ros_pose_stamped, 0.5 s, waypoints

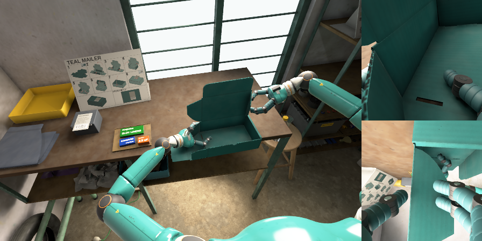R 636 -121 966, 5 87 -48, -99 -2 -13, 33, tips 0 -26 145, 12 22 146, -12 25 146. L 618 92 842, 41 -87 -28, -91 -34 -25, 54, tips 0 36 145, 12 -35 147, -12 -34 146. Base. Camera 31 228 1562, 69 -3 -72, -11 -99 -7
right_pose: {position: {x: 0.6361, y: -0.1211, z: 0.9665}, orientation: {x: -0.636, y: 0.580, z: 0.322, w: 0.394}}
right_gripper: {position: 0.0331}
right_thumb: {thumb_x: 0.0000, thumb_y: -0.0263, thumb_z: 0.1445}
right_index: {index_x: 0.0115, index_y: 0.0225, index_z: 0.1462}
right_middle: {middle_x: -0.0115, middle_y: 0.0254, middle_z: 0.1457}
left_pose: {position: {x: 0.6183, y: 0.0925, z: 0.8420}, orientation: {x: 0.613, y: -0.514, z: 0.544, w: 0.253}}
left_gripper: {position: 0.0535}
left_thumb: {thumb_x: 0.0000, thumb_y: 0.0364, thumb_z: 0.1446}
left_index: {index_x: 0.0115, index_y: -0.0349, index_z: 0.1471}
left_middle: {middle_x: -0.0115, middle_y: -0.0336, middle_z: 0.1465}
base: {forward: 0.0000, left: 0.0000, turn_left: 0.000}

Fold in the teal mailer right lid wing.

right_pose: {position: {x: 0.6376, y: -0.1288, z: 0.9647}, orientation: {x: -0.636, y: 0.580, z: 0.322, w: 0.394}}
right_gripper: {position: 0.0401}
right_thumb: {thumb_x: 0.0000, thumb_y: -0.0294, thumb_z: 0.1449}
right_index: {index_x: 0.0115, index_y: 0.0281, index_z: 0.1464}
right_middle: {middle_x: -0.0115, middle_y: 0.0284, middle_z: 0.1461}
left_pose: {position: {x: 0.6202, y: 0.0952, z: 0.8235}, orientation: {x: 0.616, y: -0.525, z: 0.538, w: 0.236}}
left_gripper: {position: 0.0578}
left_thumb: {thumb_x: 0.0000, thumb_y: 0.0404, thumb_z: 0.1455}
left_index: {index_x: 0.0115, index_y: -0.0335, index_z: 0.1469}
left_middle: {middle_x: -0.0115, middle_y: -0.0337, middle_z: 0.1464}
base: {forward: 0.0001, left: 0.0000, turn_left: 0.000}
